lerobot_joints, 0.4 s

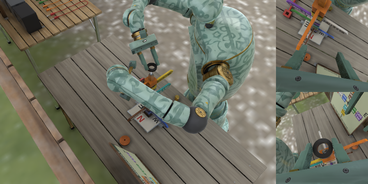R joints 127 1 -84 78 -59 75 -64, 398 192 1121, -37 64 -67, 87 49 -1, 45. L joints 138 58 -103 88 -104 144 -142, 461 318 1077, -30 -30 -90, -82 57 8, 68. Torso joints 204. Base. Camera 457 874 1871, 0 -58 -81, -100 1 -1
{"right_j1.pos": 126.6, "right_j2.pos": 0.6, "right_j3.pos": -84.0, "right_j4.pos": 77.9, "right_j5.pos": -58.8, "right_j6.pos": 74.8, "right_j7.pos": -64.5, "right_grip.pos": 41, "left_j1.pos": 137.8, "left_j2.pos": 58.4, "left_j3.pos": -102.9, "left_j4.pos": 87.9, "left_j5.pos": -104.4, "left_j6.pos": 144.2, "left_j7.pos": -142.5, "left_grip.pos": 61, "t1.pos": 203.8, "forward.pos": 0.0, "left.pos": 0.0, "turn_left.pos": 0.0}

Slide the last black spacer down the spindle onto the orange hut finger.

{"right_j1.pos": 123.7, "right_j2.pos": 1.5, "right_j3.pos": -85.5, "right_j4.pos": 81.4, "right_j5.pos": -60.1, "right_j6.pos": 70.9, "right_j7.pos": -63.2, "right_grip.pos": 32, "left_j1.pos": 137.8, "left_j2.pos": 58.4, "left_j3.pos": -102.9, "left_j4.pos": 87.9, "left_j5.pos": -104.3, "left_j6.pos": 144.2, "left_j7.pos": -142.4, "left_grip.pos": 61, "t1.pos": 204.0, "forward.pos": 0.1, "left.pos": -0.1, "turn_left.pos": 0.0}
